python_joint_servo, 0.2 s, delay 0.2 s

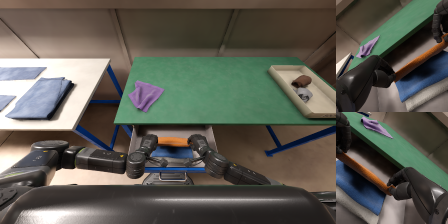R joints -3 47 -54 133 -19 -63 69, 280 -130 790, 17 12 -98, 98 12 19, 0, tips 13 45 122, 25 56 126, 5 59 126, -13 51 122, -27 53 109. L joints 38 40 -100 129 -18 -81 96, 280 68 790, 18 -12 -98, -97 12 -19, 0, tips 17 -47 121, 17 -61 126, 3 -55 124, -13 -52 122, -28 -54 110. Torso joints 334. Base. Head 0 54. Camera 69 0 1415, 57 0 -82, 0 -100 0
right.servo_j([-0.049, 0.812, -0.950, 2.314, -0.337, -1.094, 1.210])
right.gripper.move(0.000)
right.move_thumb(0.013, 0.045, 0.122)
right.move_index(0.025, 0.056, 0.126)
right.move_middle(0.005, 0.059, 0.126)
right.move_ring(-0.013, 0.051, 0.122)
right.move_little(-0.027, 0.053, 0.109)
left.servo_j([0.661, 0.699, -1.750, 2.258, -0.320, -1.420, 1.684])
left.gripper.move(0.000)
left.move_thumb(0.017, -0.047, 0.121)
left.move_index(0.017, -0.061, 0.126)
left.move_middle(0.003, -0.055, 0.124)
left.move_ring(-0.013, -0.052, 0.122)
left.move_little(-0.028, -0.054, 0.110)
torso.move(0.334)
base.move(0.000, 0.000, 0.000)
head.move(0.000, 0.948)

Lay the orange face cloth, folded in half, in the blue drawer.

right.servo_j([-0.043, 0.813, -0.952, 2.302, -0.286, -1.099, 1.201])
right.move_thumb(0.019, 0.072, 0.107)
right.move_index(0.020, 0.037, 0.118)
right.move_middle(0.005, 0.047, 0.121)
right.move_ring(-0.013, 0.050, 0.122)
right.move_little(-0.028, 0.053, 0.109)
left.servo_j([0.655, 0.702, -1.744, 2.246, -0.273, -1.397, 1.683])
left.move_thumb(0.020, -0.071, 0.108)
left.move_index(0.019, -0.039, 0.117)
left.move_middle(0.004, -0.049, 0.120)
